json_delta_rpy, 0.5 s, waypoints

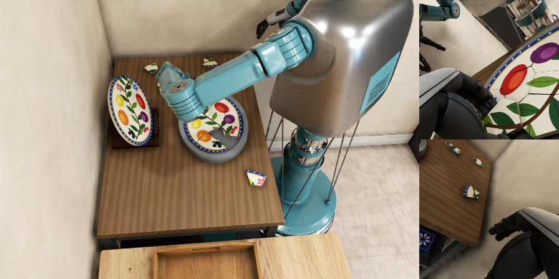R 366 -165 118, 0 0 -100, 85 52 0, 96, tips 15 -12 123, 21 106 124, 4 106 125. L 359 252 43, -2 -14 -99, 28 95 -14, 38, tips 15 -18 124, 24 -72 125, 6 -70 126. Base. Camera -382 986 1107, 43 -45 -78, -71 -71 2

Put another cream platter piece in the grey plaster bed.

{"right": {"rotation": {"roll": -0.1, "pitch": 0.0, "yaw": -0.1}, "thumb": {"thumb_x": -0.1, "thumb_y": 0.1, "thumb_z": 0.0}, "index": {"index_x": 0.0, "index_y": -0.1, "index_z": 0.0}, "middle": {"middle_x": 0.0, "middle_y": -0.1, "middle_z": 0.0}}, "left": {"position": {"x": -0.6, "y": 0.0, "z": 32.4}, "rotation": {"roll": 2.8, "pitch": -0.7, "yaw": -0.5}, "grip": 0.53, "thumb": {"thumb_x": -0.1, "thumb_y": 6.3, "thumb_z": 0.1}, "index": {"index_x": 0.1, "index_y": -7.9, "index_z": 0.1}, "middle": {"middle_x": 0.0, "middle_y": -10.9, "middle_z": 0.0}}}
